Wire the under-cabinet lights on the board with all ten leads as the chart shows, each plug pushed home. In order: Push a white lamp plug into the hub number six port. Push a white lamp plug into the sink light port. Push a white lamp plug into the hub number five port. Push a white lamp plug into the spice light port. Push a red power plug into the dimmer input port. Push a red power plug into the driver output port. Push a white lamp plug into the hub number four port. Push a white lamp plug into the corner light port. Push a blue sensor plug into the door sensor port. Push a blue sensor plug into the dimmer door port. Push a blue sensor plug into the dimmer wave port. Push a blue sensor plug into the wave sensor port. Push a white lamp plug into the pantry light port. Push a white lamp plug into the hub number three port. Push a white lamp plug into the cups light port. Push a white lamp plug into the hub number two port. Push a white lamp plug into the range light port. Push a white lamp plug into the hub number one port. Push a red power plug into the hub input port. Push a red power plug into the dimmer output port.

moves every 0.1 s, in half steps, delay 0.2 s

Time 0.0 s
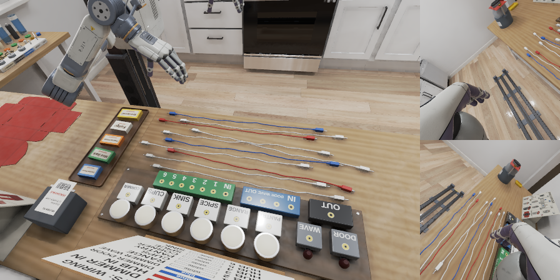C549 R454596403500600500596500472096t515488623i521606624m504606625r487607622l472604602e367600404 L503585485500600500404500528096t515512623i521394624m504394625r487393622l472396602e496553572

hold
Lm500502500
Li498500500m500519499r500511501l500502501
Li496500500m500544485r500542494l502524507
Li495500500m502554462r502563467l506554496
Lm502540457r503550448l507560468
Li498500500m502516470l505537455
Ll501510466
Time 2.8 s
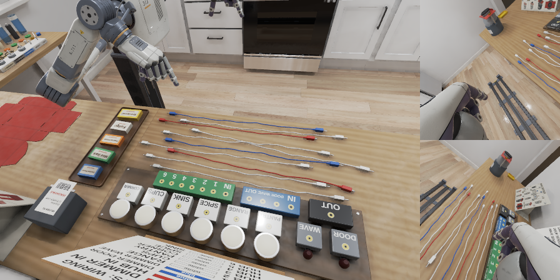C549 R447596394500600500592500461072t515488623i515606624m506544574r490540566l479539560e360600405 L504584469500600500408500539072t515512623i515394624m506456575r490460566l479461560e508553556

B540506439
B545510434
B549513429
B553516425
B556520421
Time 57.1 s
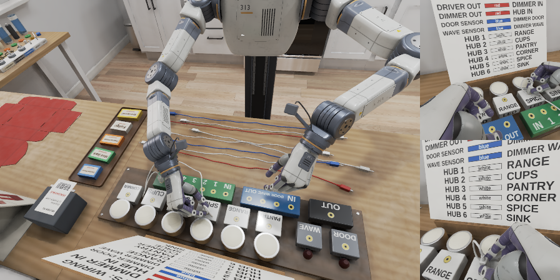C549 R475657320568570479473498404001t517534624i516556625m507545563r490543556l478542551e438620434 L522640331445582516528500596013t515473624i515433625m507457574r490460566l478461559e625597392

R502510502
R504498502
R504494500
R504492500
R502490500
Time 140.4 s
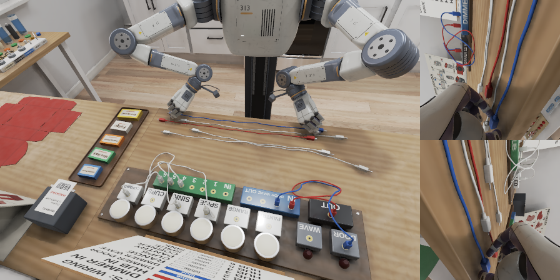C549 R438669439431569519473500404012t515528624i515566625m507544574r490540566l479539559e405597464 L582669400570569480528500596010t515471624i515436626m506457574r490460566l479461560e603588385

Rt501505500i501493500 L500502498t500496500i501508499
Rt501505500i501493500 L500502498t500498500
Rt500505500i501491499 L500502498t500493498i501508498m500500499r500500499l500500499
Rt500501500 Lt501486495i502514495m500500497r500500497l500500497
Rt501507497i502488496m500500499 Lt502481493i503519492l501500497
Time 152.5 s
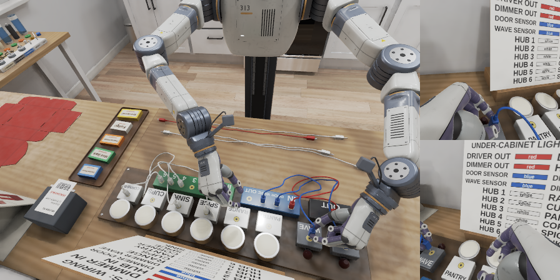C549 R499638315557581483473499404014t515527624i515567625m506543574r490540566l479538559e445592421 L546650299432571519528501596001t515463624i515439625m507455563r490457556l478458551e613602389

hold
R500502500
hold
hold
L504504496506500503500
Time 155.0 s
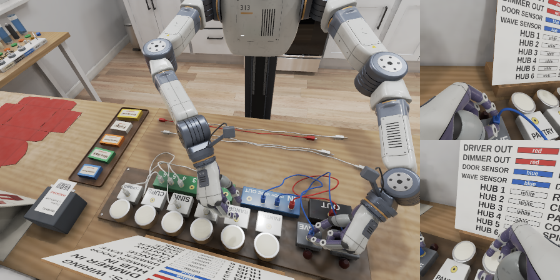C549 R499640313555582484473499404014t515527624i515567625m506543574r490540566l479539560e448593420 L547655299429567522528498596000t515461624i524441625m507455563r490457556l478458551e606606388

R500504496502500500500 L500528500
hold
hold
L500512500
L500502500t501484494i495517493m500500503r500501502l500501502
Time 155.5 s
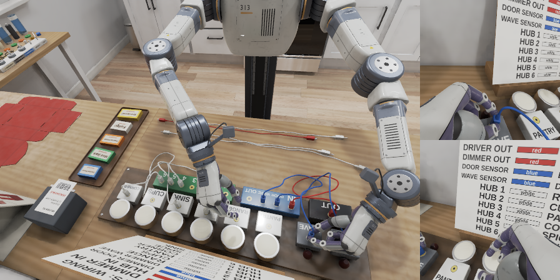C549 R499640313555582484473500404014t515527624i515567625m506543574r490540566l479539560e448593420 L547656298429567522529499596000t516461624i524441626m507455563r490457556l478458551e604607388

L500500500t500498498i493506497m500501506r500502506l501502505
L500500498500498500500t500508501i494498500m500501510r500501506l500502505
L498500498495498492500t501509501i497496500m500501508r500501504
L494500499491498485500t501508501i498495501m499500505r500500502l500501503
L494498499491500487500t500504500i497497500r500500502l500500503
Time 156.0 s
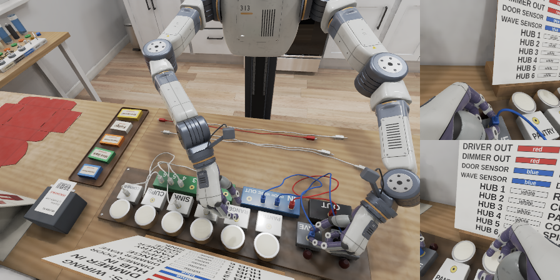C549 R499641313555582485473500404014t515527624i515567625m506543574r490540566l479539560e448593420 L547656298430568522528498596005t515467624i517438625m507457572r490458562l478460556e606606388

Lt500501500i499499500m500500501r500500502l501500504
Lt500499500i500501500r500500502
Lt500494500i501506500r500501502l501501501
hold
L500498500t500495500i501506500r500501501
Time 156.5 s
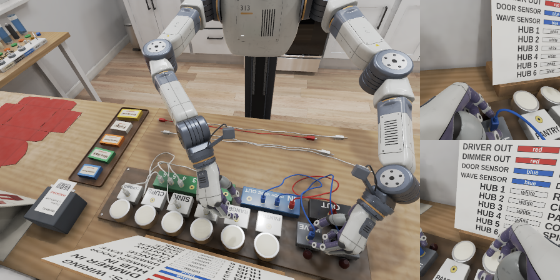C549 R499641313555582485473500404014t515527624i515567625m506543574r490540566l479539560e448593420 L546656298435573519528500596008t515470624i516437626m506457574r490459565l479461560e608604388

Li501506500
Lt500495498i500506498
Lt501484495i502517494m500500497r500500498l500500498
Lt502474490i504525488r500500497l500500497
L500500500t503472489i505527488m500500497r500500497l501500497
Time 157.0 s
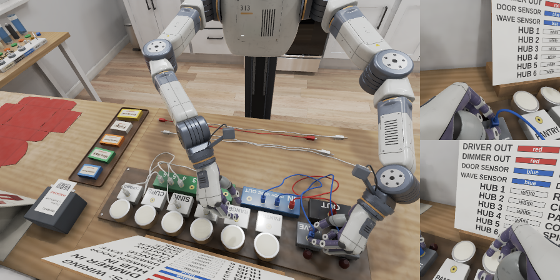C549 R499641313555582485473500404014t515527624i515567625m506543574r490540566l479539560e448593420 L546656298434573519528500596002t515466624i516442626m506457574r490460566l479461560e609604388

Lm500500497r500500497l501500497
Lm500500497r500500497
Lm500500497r500500497l500500497
Lm500500497r500500497
hold
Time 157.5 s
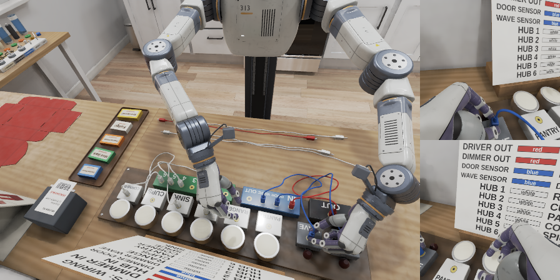C549 R499641313555582485473500404014t515527624i515567625m506543574r490540566l479539560e448593420 L546656298434573519528500596000t514465624i516443626m507456569r490460561l479461555e608604388

Lm500500497r500499498l500499498
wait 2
L500504500m500499498r500499499l500499499
L500508500
L500512500
L498516500r499499499l500499499
L498520500
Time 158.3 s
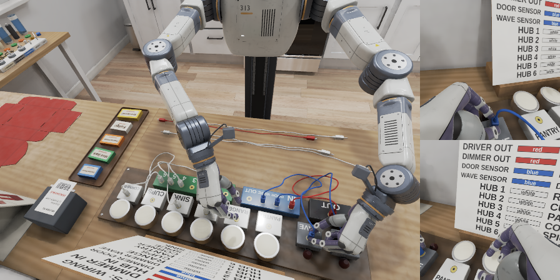C549 R499641313555582484473500404014t515527624i515567625m506543574r490540566l479539560e448593420 L546656298434573519528500596001t515465624i516443626m507455563r490459557l478460552e608604388

L498524500502500498500
L500526500
L498524500
hold
hold
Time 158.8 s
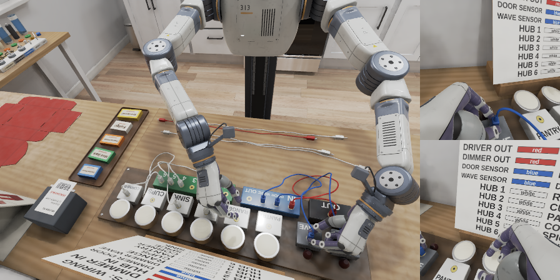C549 R499640313555582484473500404014t515527624i515567625m506543574r490540566l479539560e448593420 L546657298434573518527500596001t516465624i517444626m507455563r490458556l478459551e607605388

hold
R489502513503500506500 L498510500t502476490i504523489r500499500l500500501
R477502532503500512500e459474518 L498502502t500488496i501510495m500501504r500501502l500500503
R463500556506500518500e438460530 L500500502t499503499i499495499m500501505r500501505l501502507
R456500570506500522500e435454534 L500500500t499508500i499490500m500501509r500502509l500501505
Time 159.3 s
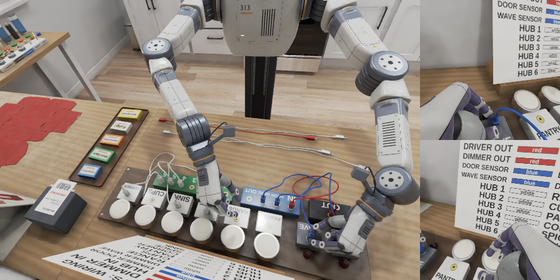C549 R498640315553583485473500404014t515527624i515567625m506543574r490540566l479539560e447592421 L546657298434573519528500596001t516465625i516444626m507455563r490458556l478459551e606605388

R451498581508500523500 L500498500t499509500i499490500l500501503
R451496583508500523500 L500494500m499500505l500500503
R451498583508500523500 L508488497t500502500i500498500l501500504
R451498581508498525500 L520474494m500500501l501500504
R451500581508498525500e454464544 L537442489497500494500l501501502
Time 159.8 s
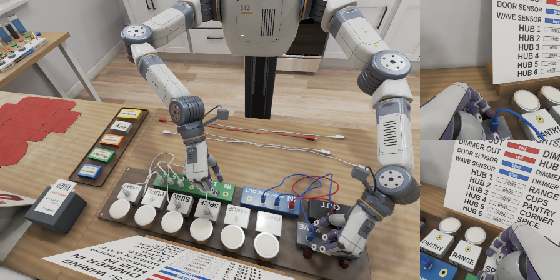C549 R486640332538592489472500404014t515527624i515567625m506543574r490540566l479539560e432583429 L546657298435573519528500596014t515474624i515433625m506457574r490460566l478460558e607605388

R451498581508498525500 L551414487495502488500
R451500583508500525500 L554394495490502481500t500499500
R451498583510500525500 L551398513489504473500l500500499e569412512
R453500581510500523500 L538426547487504467500l500500499e591408524
R453500577508500523500 L533458575487506463500l500500499
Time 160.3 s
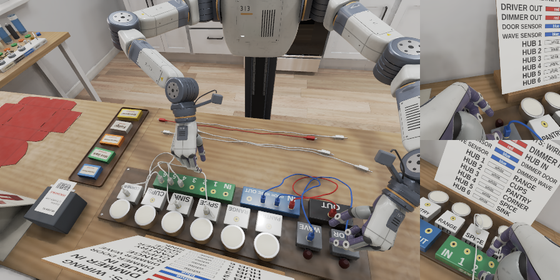C549 R473641353517598495473499404014t515527624i515567625m506543574r490540566l479539560e419575442 L557638297443581516529501596013t515473624i515433625m507457574r490460566l479461561e619592389

R453502579508500523500 L529486600487506463500l500500499
R453500579508498525500 L528492608487506463500
R451504581508498523500e472484547 L527496614487506463500
R451510581508500523500 L525498614486508461500
R451514581508500521500 L525500614486508461500
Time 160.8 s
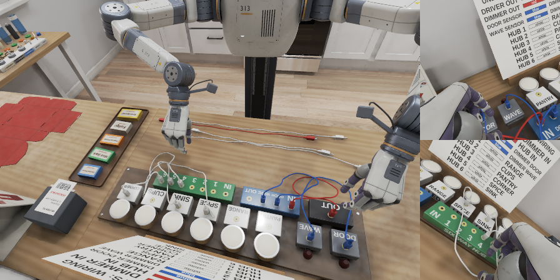C549 R462640369500600500473500404014t515527624i515567625m506543574r490540566l479539560e412572450 L564633315468594509533503595013t515473624i515433625m507457574r490460566l479461560e636577397

R453516579508500519500 L524502612486506461500
R451518579508500519500 L526508612486506461500e540482540
R451516579506500520500 L526518612486506459500e533492533
R451518581506500520500 L526536612486506461500e522498524
R451518581506500520500 L524548610486506461500e522516516
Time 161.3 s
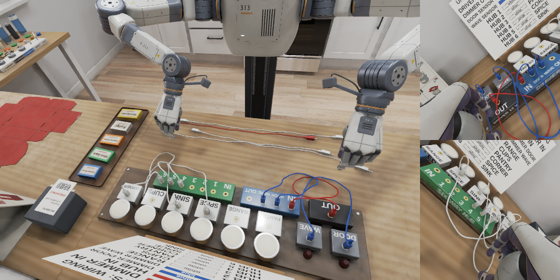C549 R449644388483598505473500404014t515527624i515567625m506543574r490540566l479539560e405571463 L571634341498600498538503592013t515473624i515433625m507457574r490460566l479461560e649569409

R451520581508500519500 L526558606487506463500e513532507
R453518577508500519500 L525560600489506465500
R462514564506500518500e485524554 L522552584491504471500
R472512547503500514500e488526543 L516538563494502478500
R482508526 L507520535495502486500e495516492
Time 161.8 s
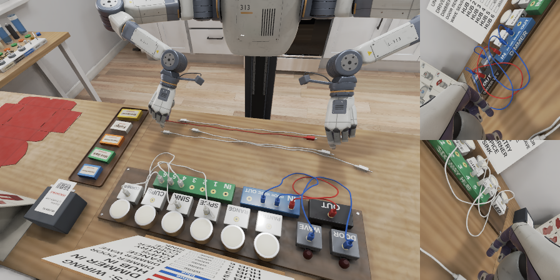C549 R437648407468594509473500404014t515527624i515567625m506543574r490540566l479539560e400574477 L578645366527595486543501590013t515473624i515433625m507457574r490460566l479461560e654573413

R493504511
L500502500500500498500
R502500500502500500500
hold
hold
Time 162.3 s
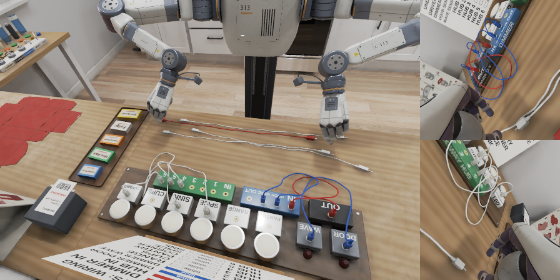C549 R434649412464593510473500404014t515527624i515567625m506543574r490540566l479539560e398577483 L580649372534593483544500590013t515473624i515433625m507457574r490460566l479461560e653576412

L500500500
R500504500500500504500 L500506500500500496500
R502516498503500514500 L498516502495500488500
R504530498506500524500 L496530502490500479500
R506540495509500529500e519520422 L492540503487500473500e445526447
R506546495509500533500e523532418 L492546503485500469500e435542444
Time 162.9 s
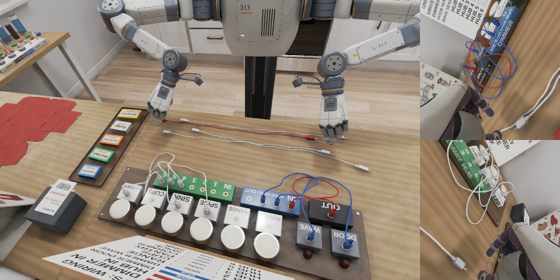C549 R434650412461592511473500404014t515527624i515567625m506543574r490540566l479539560e399577481 L580650372536592483543500590013t515473624i515433625m507457574r490460566l479461560e652576410

R506546497511500535500 L490546505483500467500e428542442
R508544497509500535500 L492544505483502467500
R508540497509500531500 L492542503485502469500
R506540497506498526500 L494540503488500477500
R502538500 L496538502493500487500
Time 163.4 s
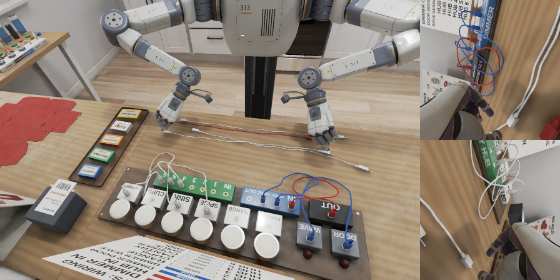C549 R435659411439577517473500404014t515527624i515567625m506543574r490540566l479539560e405583462 L579659372557577473544500590013t515473624i515433625m507457574r490460566l479461560e637584397

R500534502 L500532502
R500526502 L500524502
R500518500500500500500 L500518500
L500512500
R500506498
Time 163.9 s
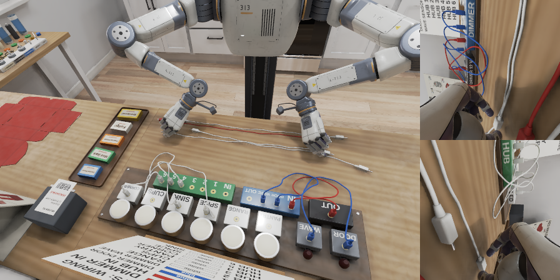C549 R435667411431569519474500404014t515527624i515567625m506543574r490540566l479539560e409589453 L579667373565569468544500590013t515473624i515433625m507457574r490460566l479461560e628590393

L500502500
hold
hold
Rt500505500i500496500 Lt500496500i500504500
L500500500
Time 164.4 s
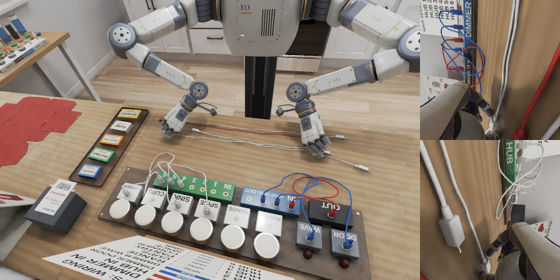C549 R435669411430569519474500404014t515527624i515567625m506543574r490540566l479539560e410590453 L579669373565569468544500590013t515473624i515433625m507457574r490460566l479461560e628591393

Ri500496500 Lt500496500i500505500e498496498
Rt500504500i500495500 Lt500496500i500505500
Rt501504500 Lt500496500i500505500
Rt501504500i501495500 Li501506500
Rt500504500i500495500 Lt500496500i501506500
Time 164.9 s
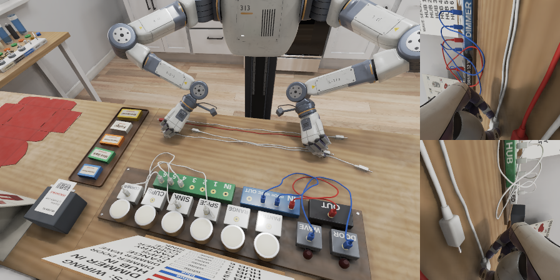C549 R435669411431569519474500404006t515532624i515562626m506544574r490540566l479539560e410590453 L579669373565569468544500590005t515468624i515438626m507457574r490460566l479461560e627591392

Rt501500500 Lt500501500i501507500
Rt500506498i501493498m500500499l500500499 Li501508499
Rt501512496i502488495m500500497r500500497l500500497 Lt501492498i501510497
Rt501509497i502492497l501500497 Lt502484496i503515494m500500497r500500497l501500497
Ri501493497m500500497r500500497 Lt503477493i504521491
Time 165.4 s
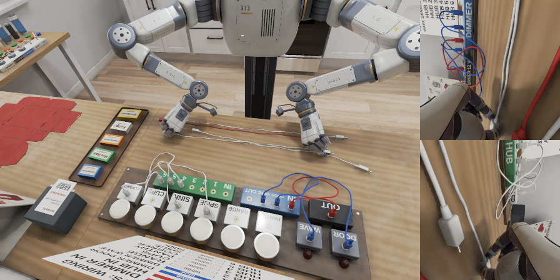C549 R435668411431569519474500404002t515535624i516559626m506544574r490540566l479539559e410590453 L579668373565569468544500590003t514468625i516443627m507457574r490460566l479461560e627591392

Rm500500497r500500497l501501498 Lm500500497r500500497
Rt501507498m500500497l500500498 Lm500500497r500500497l501500497
Rm500500497r500500497l500500498 Lt503481493i504519492m500500497
R500500500m500500497r500500497l500500498 Lt503479492i504521491m500500497r500500497
Rm500500497l500501498 Lm500500497r500499497l500500498
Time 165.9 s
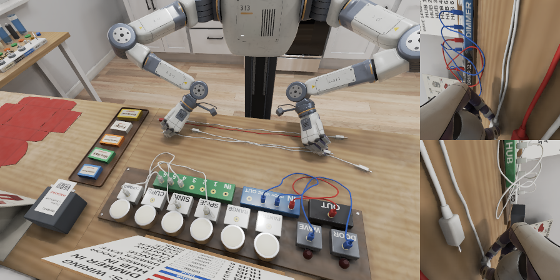C549 R435669411431569519474500404001t515535624i516559625m506544569r490540561l479540555e410590453 L579668373565569468544500590001t514466625i516443626m507456570r490460561l479461556e627591392

Lm500500497l500500498
Rm500500497r500501498l500501498 Lt504480493m500500497r500499498l500499498
hold
Lm500499498r500499498l500499499
Rm500501499r499501499l500501499
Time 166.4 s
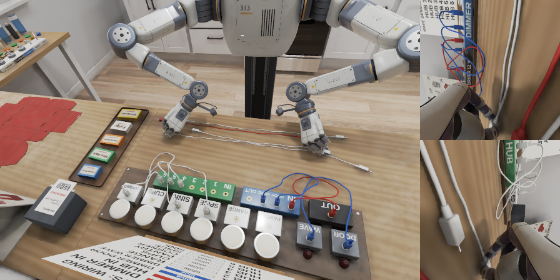C549 R435668411431569519474500404001t515535624i516559625m507544564r490541557l478541552e410590453 L579668373565569468544500590000t513465624i516444626m507456565r490459558l479460553e627591392

hold
R500498500 L500498500m500499499r499499499l500499499
R504482500500500498500r500502500 L496478500502500502500
R508462497500500496500e495476507 L490448501503500506500t504482494i503518493m500500499r500498499l500499499
R512438497497500492500e489462515 L482414504507498515500t503487497i502513496
R518422496497500488500e486454521 L474392506510496523500t503490497i502511496r500499500e525462514
R522412494494500480500e483454532 L467386507513496533500i502511496e543438528
